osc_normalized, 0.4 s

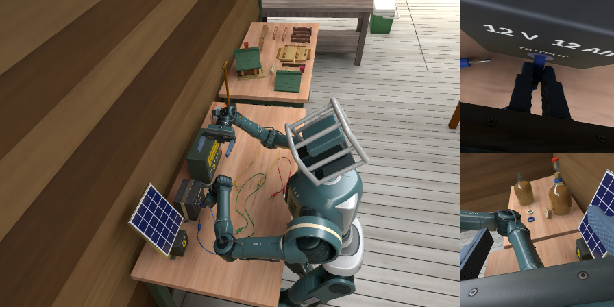R 464 -69 393, 5 99 -15, 100 -5 0, 110. L 548 -56 51, 54 -1 -84, -1 -100 0, 12. Base. Camera 76 821 1298, 24 -68 -69, -96 -25 -9

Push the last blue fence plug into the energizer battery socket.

[0.000, 0.000, 0.000, 0.000, 0.000, 0.000, -1.00, 0.000, 0.000, 0.000, 0.000, 0.000, 0.000, 0.51, -0.002, 0.001, 0.001]
